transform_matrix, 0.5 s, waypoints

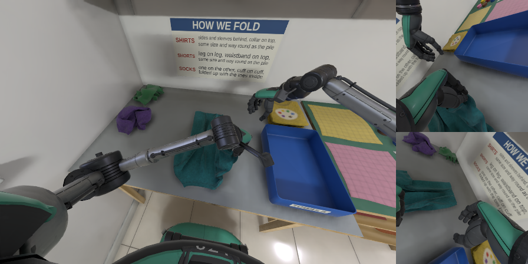R 563 -157 157, 1 0 -100, 76 65 1, 36, tips 15 22 125, 22 72 126, 4 72 126, -13 73 121, -28 75 109. L 409 -86 95, 0 0 -100, -82 57 0, 0, tips 14 -39 125, 21 -50 126, 4 -48 126, -13 -47 122, -27 -49 109. Base. Head 9 43. Camera 131 12 522, 64 11 -76, 15 -99 -2
right matrix: -0.646 0.764 0.013 0.563 0.764 0.646 -0.004 -0.157 -0.012 0.007 -1.000 0.157; gripper: 0.036; thumb: 0.015 0.022 0.125; index: 0.022 0.072 0.126; middle: 0.004 0.072 0.126; ring: -0.013 0.073 0.121; little: -0.028 0.075 0.109
left matrix: -0.569 -0.823 0.002 0.409 -0.823 0.569 -0.002 -0.086 0.000 -0.003 -1.000 0.095; gripper: 0.000; thumb: 0.014 -0.039 0.125; index: 0.021 -0.050 0.126; middle: 0.004 -0.048 0.126; ring: -0.013 -0.047 0.122; little: -0.027 -0.049 0.109
base: 0.000 0.000 0.000
head: 0.151 0.751

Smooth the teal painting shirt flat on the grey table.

right matrix: -0.645 0.764 0.013 0.563 0.764 0.646 -0.004 -0.157 -0.012 0.007 -1.000 0.158; gripper: 0.035; index: 0.022 0.072 0.125; ring: -0.013 0.072 0.122
left matrix: -0.574 -0.819 0.010 0.409 -0.819 0.574 -0.004 -0.076 -0.002 -0.010 -1.000 0.097; thumb: 0.019 -0.074 0.108; index: 0.019 -0.029 0.116; middle: 0.005 -0.039 0.121; ring: -0.013 -0.048 0.122
base: 0.001 0.000 0.000
head: 0.149 0.750
